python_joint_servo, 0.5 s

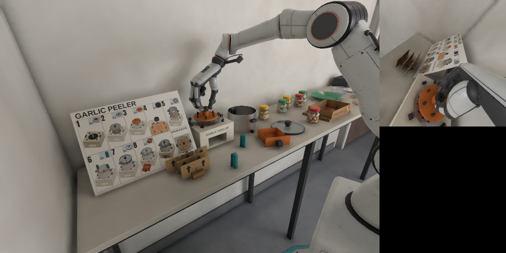R joints 17 32 68 11 90 -114, 710 -60 174, 0 0 -100, 47 88 0, 22, tips 21 44 177, 34 88 178, 9 88 178, -14 57 94, -30 55 84. Torso joints 401. Base. Camera 172 574 463, 65 -63 -42, -72 -69 -8
arm.servo_j([0.302, 0.561, 1.188, 0.197, 1.566, -1.995])
arm.gripper.move(0.022)
arm.move_thumb(0.021, 0.044, 0.177)
arm.move_index(0.034, 0.088, 0.178)
arm.move_middle(0.009, 0.088, 0.178)
arm.move_ring(-0.014, 0.057, 0.094)
arm.move_little(-0.030, 0.055, 0.084)
torso.move(0.401)
base.move(0.000, 0.000, 0.000)

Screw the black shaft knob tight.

arm.servo_j([0.249, 0.314, 1.549, 0.294, 0.956, -1.215])
arm.gripper.move(0.004)
arm.move_thumb(0.023, 0.069, 0.169)
arm.move_index(0.032, 0.076, 0.174)
arm.move_middle(0.008, 0.076, 0.173)
arm.move_ring(-0.014, 0.058, 0.086)
arm.move_little(-0.029, 0.057, 0.078)
